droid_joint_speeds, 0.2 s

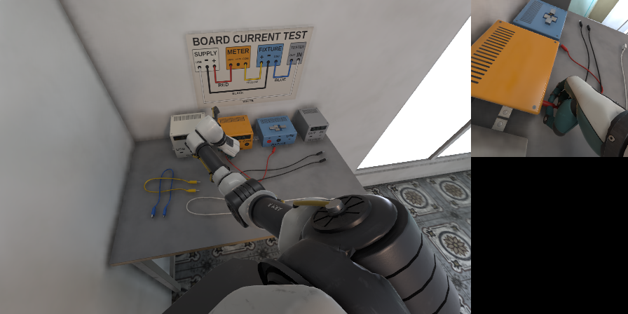R joints 35 10 56 -19 -91 130, 542 -413 26, 39 1 -92, -59 -77 -26, 0, tips 16 36 106, 19 55 108, 7 45 63, -10 43 56, -22 42 51. Torso joints 435. Base. Head -40 49. Camera 50 -53 685, 50 -42 -75, -64 -77 0

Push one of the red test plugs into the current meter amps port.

[0.05, 0.01, -0.09, 0.00, 0.04, 0.00, 1.00, 0.000, 0.000, 0.000, 0.000, 0.000, 0.000, 0.000, 0.000, 0.000, 0.000, 0.000, 0.000, 0.000, 0.000, 0.000, 0.000, 0.000, 0.000, 0.00, 0.00, 0.00]
